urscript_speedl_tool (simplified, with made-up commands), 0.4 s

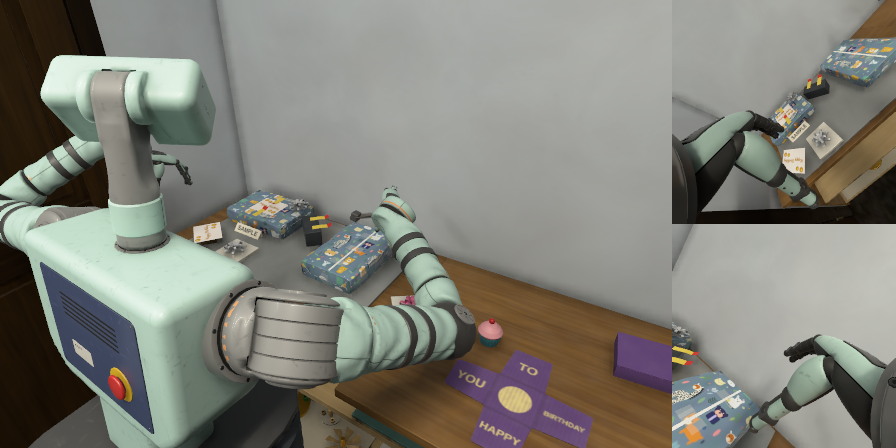R 91 545 995, -15 79 59, 32 -53 78, 81, tips 13 -10 103, 18 89 104, 3 90 105. L -437 466 1019, 0 100 0, -59 0 -81, 81, tips 13 10 103, 18 -89 104, 3 -89 105. Base. Camera 750, -3 50 86, 100 5 0

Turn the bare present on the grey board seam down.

right: speedl(in_tool([-0.020, -0.142, 0.069, 0.71, 0.30, 0.90]), a=5)
right: rq_move(0)
right: set_thumb([0.000, 0.000, 0.000])
right: set_index([0.000, 0.000, 0.000])
right: set_middle([0.000, 0.000, 0.000])
left: speedl(in_tool([0.000, 0.000, 0.000, 0.00, 0.00, 0.00]), a=5)
left: rq_move(0)
left: set_thumb([0.000, 0.000, 0.000])
left: set_index([0.000, 0.000, 0.000])
left: set_middle([0.000, 0.000, 0.000])
set_base([0.000, 0.000, 0.000])
